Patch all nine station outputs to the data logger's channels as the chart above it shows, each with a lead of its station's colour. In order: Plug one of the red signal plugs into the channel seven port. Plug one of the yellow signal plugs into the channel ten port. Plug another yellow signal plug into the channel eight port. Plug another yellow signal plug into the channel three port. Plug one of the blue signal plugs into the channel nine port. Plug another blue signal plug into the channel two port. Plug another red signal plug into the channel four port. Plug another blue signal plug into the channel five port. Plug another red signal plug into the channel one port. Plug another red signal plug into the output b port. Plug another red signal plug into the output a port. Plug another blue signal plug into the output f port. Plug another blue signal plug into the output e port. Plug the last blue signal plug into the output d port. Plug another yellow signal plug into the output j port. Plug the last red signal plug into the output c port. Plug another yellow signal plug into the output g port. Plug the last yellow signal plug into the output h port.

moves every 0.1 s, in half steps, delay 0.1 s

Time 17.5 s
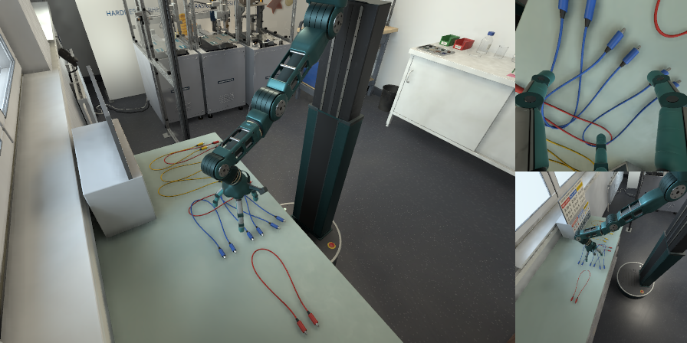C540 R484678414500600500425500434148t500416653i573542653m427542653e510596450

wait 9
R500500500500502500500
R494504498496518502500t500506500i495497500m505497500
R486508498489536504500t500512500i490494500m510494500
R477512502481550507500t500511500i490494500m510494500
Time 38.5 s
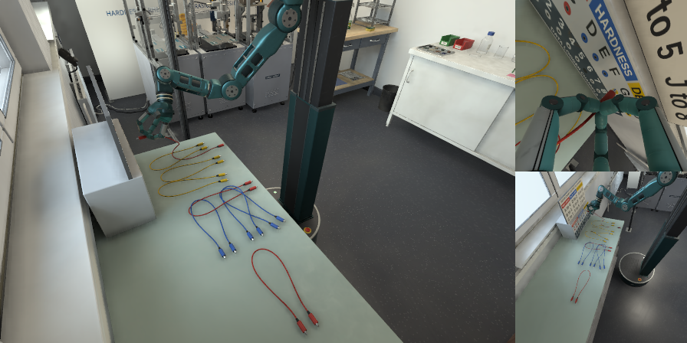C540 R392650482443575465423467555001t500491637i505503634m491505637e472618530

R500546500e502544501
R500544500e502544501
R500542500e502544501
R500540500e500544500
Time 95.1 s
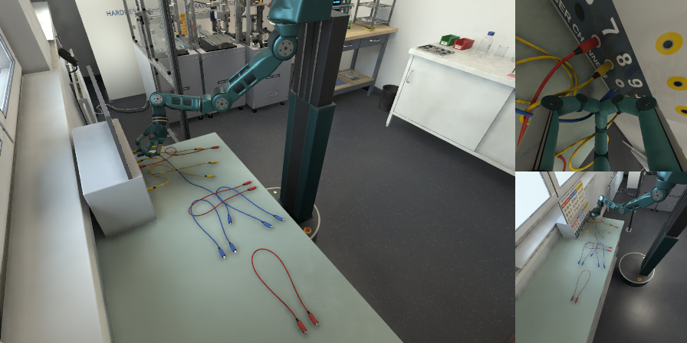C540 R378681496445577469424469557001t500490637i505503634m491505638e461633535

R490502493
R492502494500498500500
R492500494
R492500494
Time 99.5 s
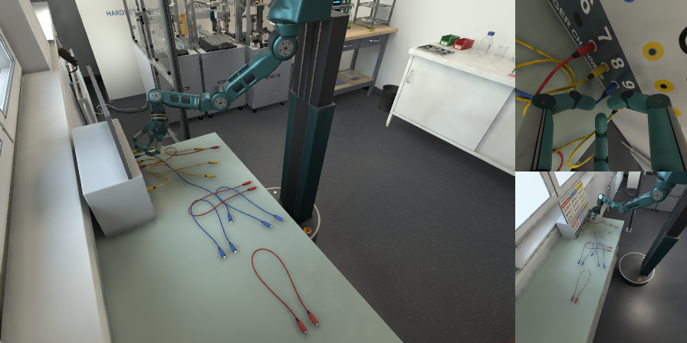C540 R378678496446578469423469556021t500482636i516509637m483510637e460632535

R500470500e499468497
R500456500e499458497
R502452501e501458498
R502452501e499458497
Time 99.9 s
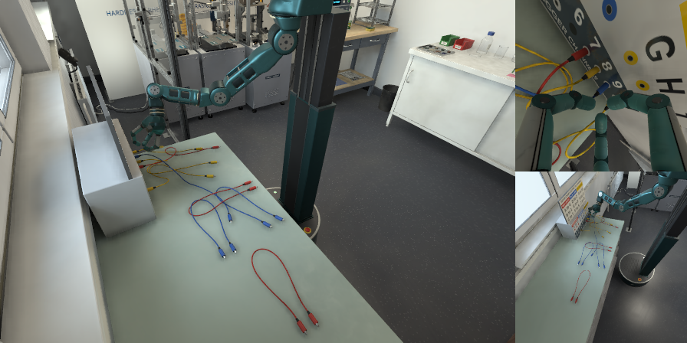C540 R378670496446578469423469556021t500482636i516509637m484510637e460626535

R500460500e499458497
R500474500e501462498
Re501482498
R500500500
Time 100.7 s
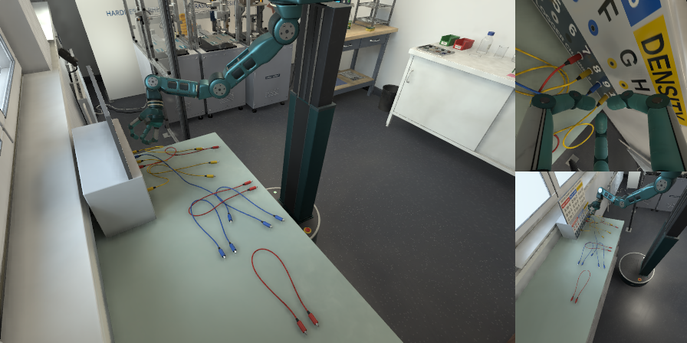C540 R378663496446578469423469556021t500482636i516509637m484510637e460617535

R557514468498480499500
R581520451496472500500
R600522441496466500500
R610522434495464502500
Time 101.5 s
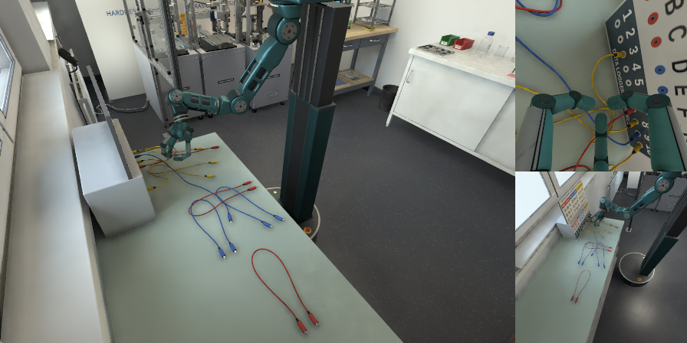C540 R417670472464574444407469519021t500482636i516509637m484510637e480634530

R609516427493460501500
R609516427493460501500
R610514428495460502500
R611514431497458501500
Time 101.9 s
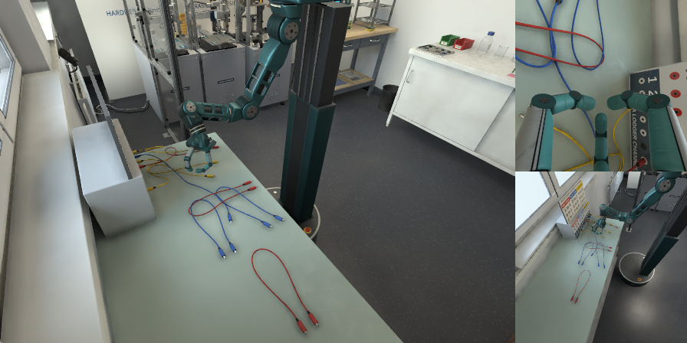C540 R441673455481571432406468492021t500482636i516509637m484510637e490638526

R611514431496458500500
R610512430496458500500
R610508428496456500500
R610504428496454503500
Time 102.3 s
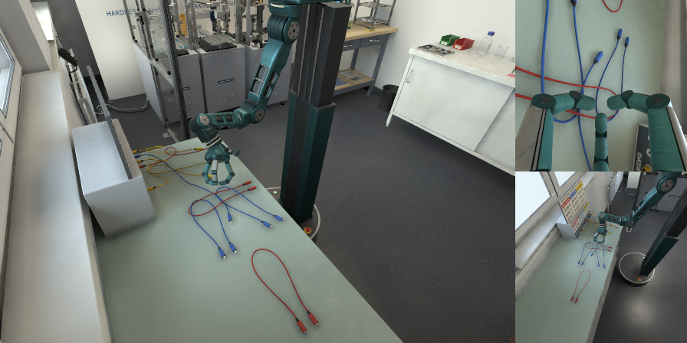C540 R467676439504569428414466463021t500482636i516509637m484510637e497639520

R611504431496454503500
R614504435497452501500
R615508442500448500500
R613518454505446503500
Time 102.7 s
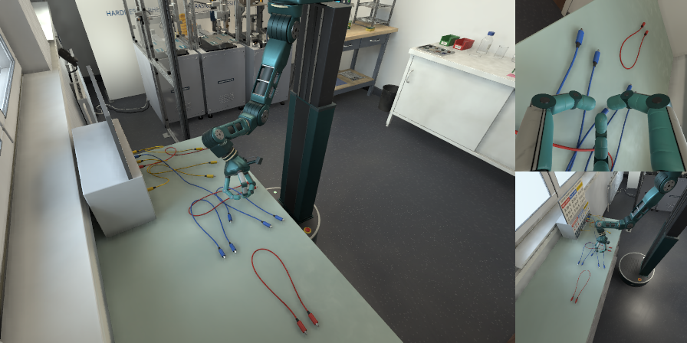C540 R493677424528568433433464435021t500482636i516509637m484510637e500636509

R608528469511448505500
R585532487515454510500
R561532499518462514500
R533522501513474513500
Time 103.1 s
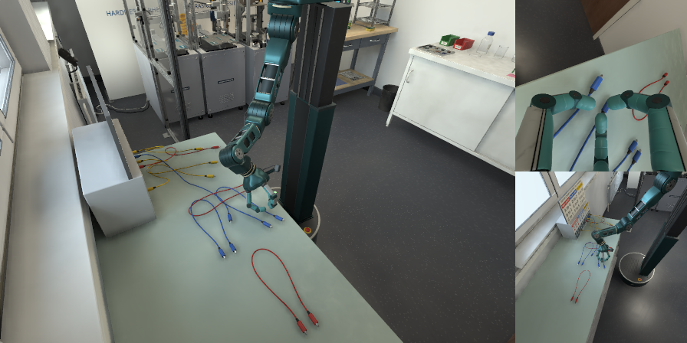C540 R514684419546575453464468412021t500482636i516509637m484510637e504627494

R513510500508484511500
R504504502505492507500
hold
hold
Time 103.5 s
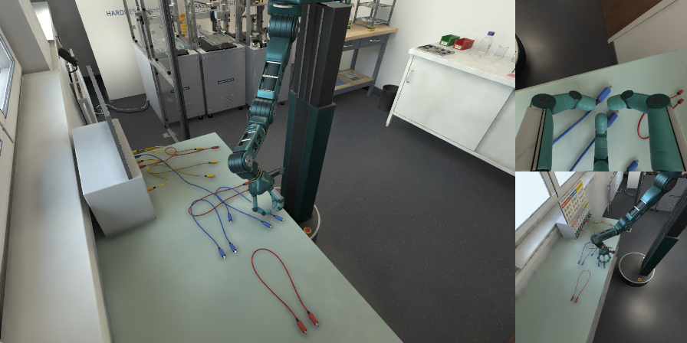C540 R518687420546581463476471407021t500482636i516509637m484510637e507622487

hold
R503514495
R508528488497498501500
R511530488
R510522489t500502500i497498499m503498499
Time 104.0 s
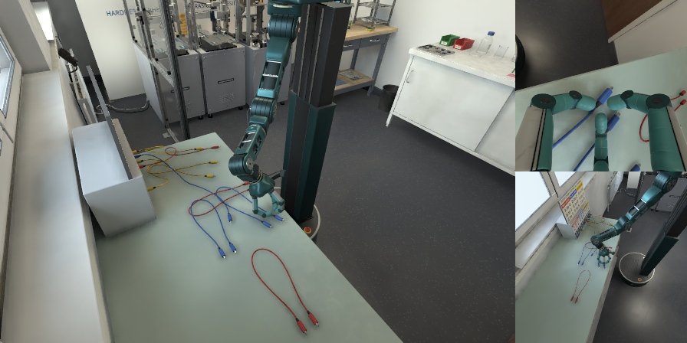C540 R519690419546581463476471407021t500482636i516509637m484510637e507619484

R507514495t500504500i495497499m505497499
R504512502m504498500
R501512503t500504501i496498500m503498501
Rt500504501i496498501m503498501
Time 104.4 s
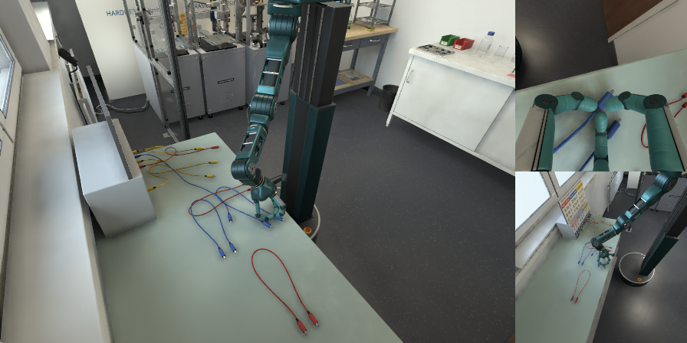C540 R520692417545581462477470407012t500485636i512507636m488507636e507615481

R502506501t500504501i496498501m503498501
R502500501t500501499i497498498m502499498
R502496501t500503497i495497496m504498496
R501490503
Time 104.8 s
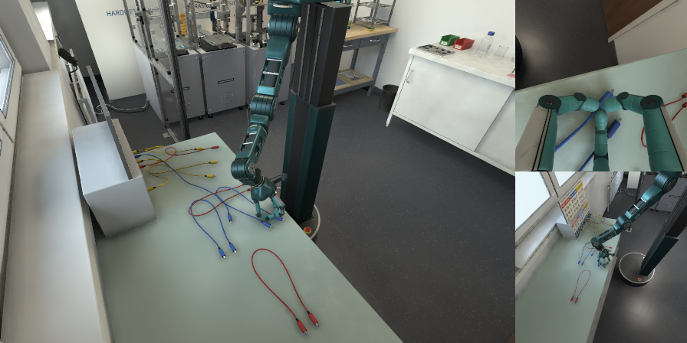C540 R520692418545581463477470407009t500487638i511506637m489506637e507616482

R498484504t500505497m506497496
R497482505i497498499
R496478503i497498499m506497497
R496480503t500505497i496498499m507496496
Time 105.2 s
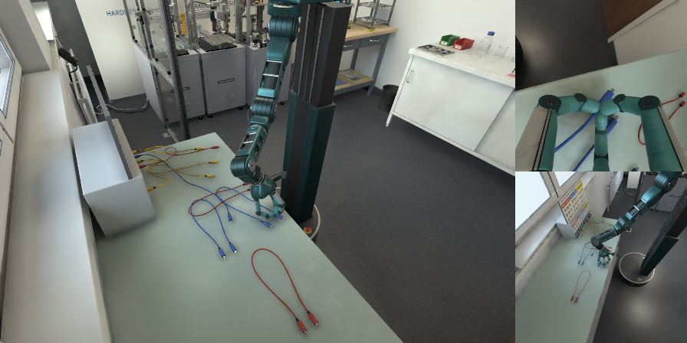C540 R519689418545581463477470407003t500489636i506504633m490506636e507619484

R497486501i496498498m508496495
Rt500506496i495497497m508495494
Rt500507495m509495493
Rt500508495i494497496m510494493
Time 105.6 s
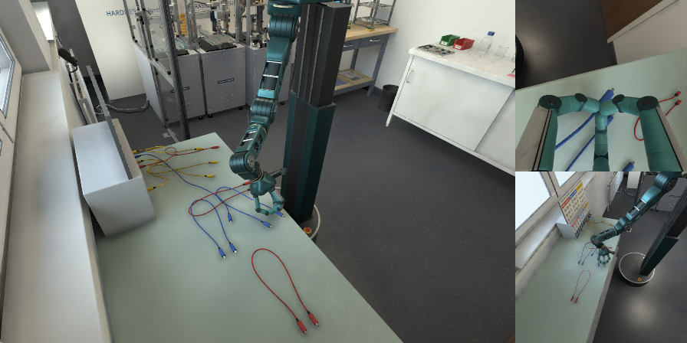C540 R519686418545581463477470407002t500489636i505503633m491505636e507620485

R497498501501502498500
R484490496498518495500t500509494i493496495m511493491
R463480493494536490500t500510493i492495494m512493490
R428474500495550493500i491495494m513492490
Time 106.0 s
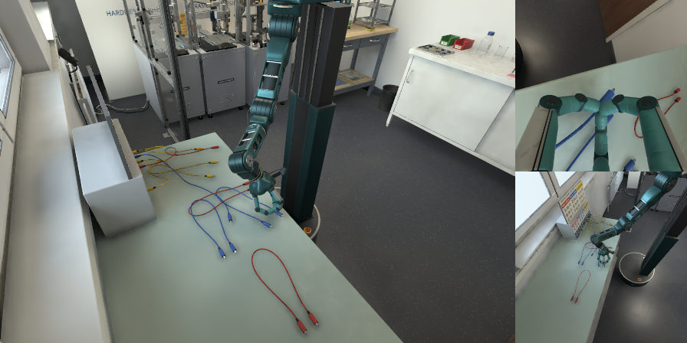C540 R517685418544580460471470409002t500489637i505503633m491505637e507622487

R398472507495560497500
R384476517496562498500
R381482527498560499500t500511492i490494492m515492488
R381486531499560502500i491495493m514492489
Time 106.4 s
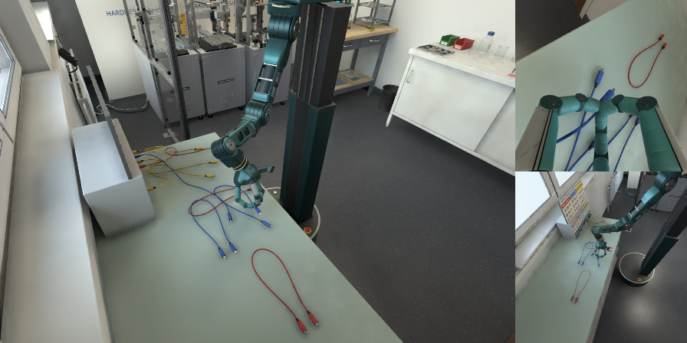C540 R497679419525577441435469431001t500489637i505503634m491505637e501630499

R381488531499560502500m513492489
R381486531499558502500
R380486533499558502500
R380488533497558501500i490494493m514492488
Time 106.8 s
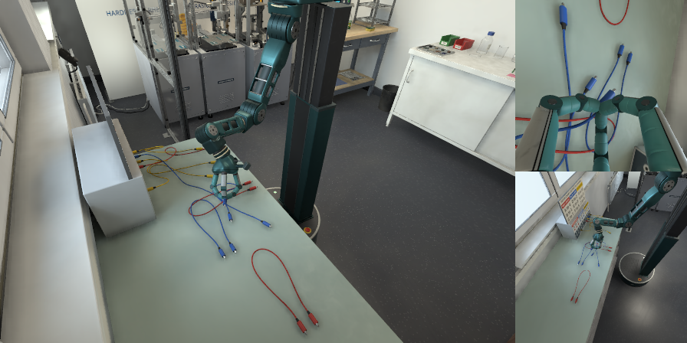C540 R469676425497577436411468466001t500490637i505503634m491505637e496634508

R381490531496558503500i491495493m513492489
R380494529498558504500
R382502525499560502500t500512491i490494491m515491487
R385512523499562502500t500513490i488493490m516490485
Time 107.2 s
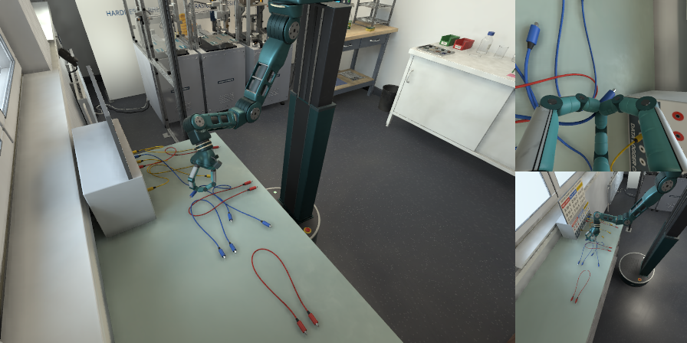C540 R442674433468576443406467508001t500490637i505503634m491505637e491633512

R394520518499558502500t500514489i487492489m518490484
R412526509499552502500
R435526500499544502500
R460520495499530502500
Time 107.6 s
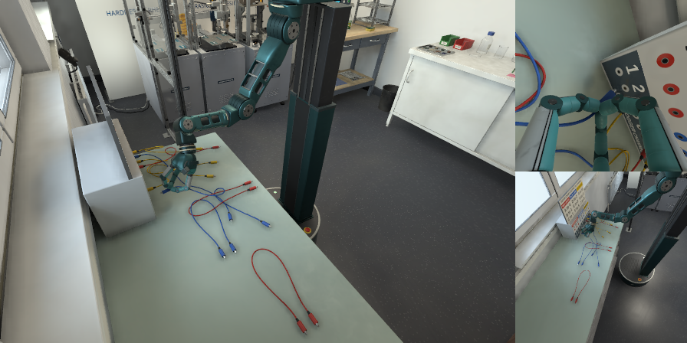C540 R418678437447575461419467548001t500490637i505503634m491505637e484629511

R481514493499518502500
R494506495
Rt500511492i491495493m514492488
Rm514492489
